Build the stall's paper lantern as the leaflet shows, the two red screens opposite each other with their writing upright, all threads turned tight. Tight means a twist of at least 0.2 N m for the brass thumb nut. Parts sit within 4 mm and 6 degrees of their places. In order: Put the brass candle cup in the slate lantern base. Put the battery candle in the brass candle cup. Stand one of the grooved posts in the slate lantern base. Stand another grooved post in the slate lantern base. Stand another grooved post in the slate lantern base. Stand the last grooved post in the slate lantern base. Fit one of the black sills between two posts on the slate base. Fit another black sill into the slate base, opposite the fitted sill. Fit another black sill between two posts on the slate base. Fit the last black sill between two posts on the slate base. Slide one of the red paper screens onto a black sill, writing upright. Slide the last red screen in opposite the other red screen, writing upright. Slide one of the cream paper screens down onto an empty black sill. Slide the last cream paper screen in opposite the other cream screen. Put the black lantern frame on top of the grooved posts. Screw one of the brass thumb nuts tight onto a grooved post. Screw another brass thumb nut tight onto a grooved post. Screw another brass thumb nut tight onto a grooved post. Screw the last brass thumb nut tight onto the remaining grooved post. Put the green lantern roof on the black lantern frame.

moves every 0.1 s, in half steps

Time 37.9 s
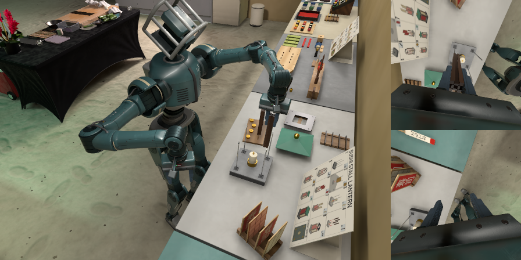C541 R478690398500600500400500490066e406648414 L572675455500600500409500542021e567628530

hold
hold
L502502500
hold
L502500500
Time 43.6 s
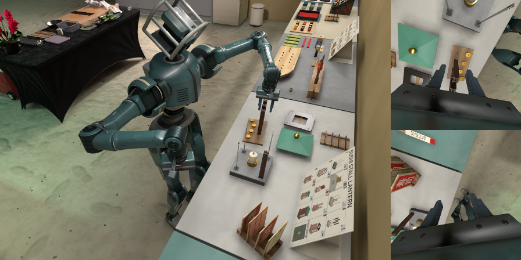C541 R478690398500600500400500490066e406648414 L585711529500600499406500533047e580644601

L514530590500496500500
L509522563
L504514533502498500500
L502506511
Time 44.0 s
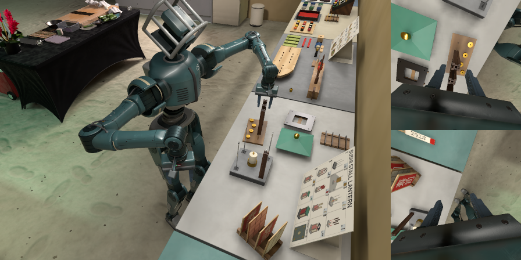C541 R478690398500600500400500490066e406648414 L586715541500600499405500531047e574650614

hold
hold
L500516502
L499536504
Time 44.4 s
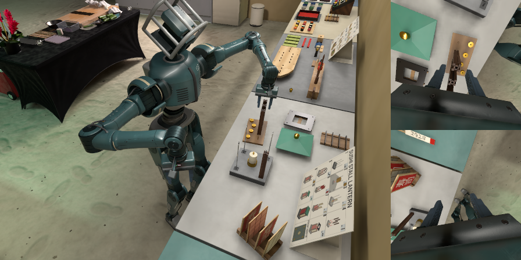C541 R478690398500600500400500490066e406648414 L587718541500600500405500531047e575650614

L500546502
L500546500
L500546500
L500546500
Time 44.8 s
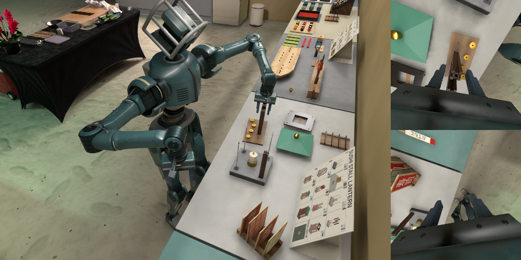C541 R478690398500600500400500490066e406648414 L586728541500600500405500531047e575652613

L502544498
L502540498
L500524500
hold
